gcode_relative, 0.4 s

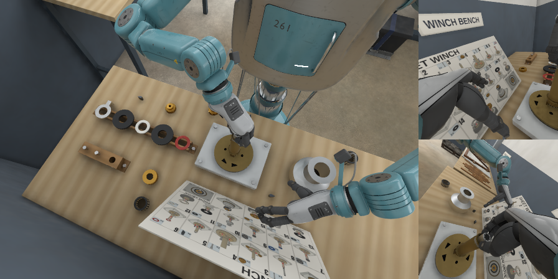R 424 -54 204, 2 2 -100, 50 87 3, 13, tips 15 33 124, 24 62 125, 7 60 124. L 533 99 156, -15 -48 -86, -87 48 -11, 96, tips 15 12 123, 21 -106 124, 4 -106 125. Base. Camera 643 -20 725, -32 -17 -93, -39 92 -4

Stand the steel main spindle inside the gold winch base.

T1 G91 G1 X-0.4 Y-0.2 Z-0.6 A0.0 B0.0 C0.0 S15.7
T1 M100 (thumb) -2.1 -19.8 6.3
T1 M100 (index) 2.3 14.7 4.7
T1 M100 (middle) 0.5 7.6 3.1
